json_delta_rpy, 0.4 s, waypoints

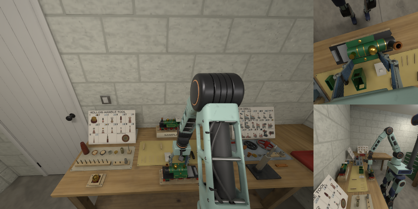R 428 -24 88, 0 1 -100, 0 100 1, 90. Base. Camera 11 132 760, 88 -3 -48, -3 -100 0

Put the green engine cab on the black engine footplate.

{"arm": {"position": {"x": 2.8, "y": -2.1, "z": 39.3}, "rotation": {"roll": 0.0, "pitch": 0.0, "yaw": -2.0}, "grip": 0.61}, "base": {"forward": 0.1, "left": 0.1, "turn_left": 0.0}}
